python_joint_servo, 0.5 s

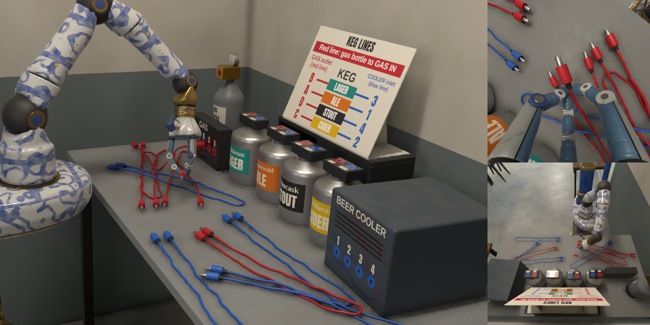R joints -22 33 -23 106 -12 52 -90, 476 -64 852, -13 -38 -92, -20 92 -35, 3, tips 0 -7 148, 14 6 148, -7 3 146. Torso joints 466. Base. Camera -203 -1610 1478, 46 82 -33, 88 -47 6
arm.servo_j([-0.385, 0.575, -0.403, 1.858, -0.214, 0.907, -1.577])
arm.gripper.move(0.003)
arm.move_thumb(0.000, -0.007, 0.148)
arm.move_index(0.014, 0.006, 0.148)
arm.move_middle(-0.007, 0.003, 0.146)
torso.move(0.466)
base.move(0.000, 0.000, 0.000)

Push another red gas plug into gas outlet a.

arm.servo_j([-0.410, 0.532, -0.361, 1.817, -0.224, 0.982, -1.630])
arm.gripper.move(0.000)
arm.move_thumb(0.000, 0.001, 0.144)
arm.move_index(0.005, 0.002, 0.144)
arm.move_middle(-0.002, 0.001, 0.144)
